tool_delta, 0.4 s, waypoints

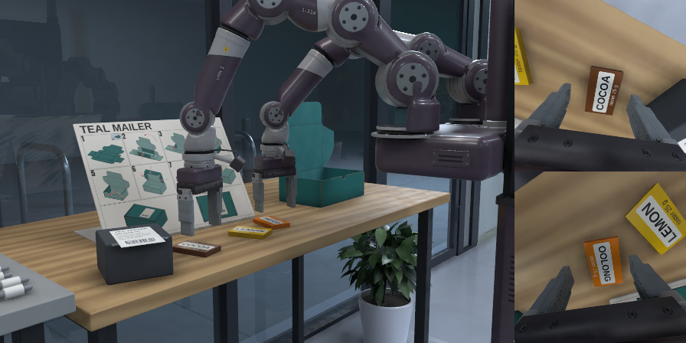R 42 268 1254, 1 100 1, -86 1 -50, 84. L -120 263 1044, 1 100 1, -52 1 -86, 84. Base. Camera 1102, 0 14 99, 100 1 0

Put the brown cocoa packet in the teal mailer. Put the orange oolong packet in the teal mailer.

R501499500500500500500 L500501504499500500500 B500500500
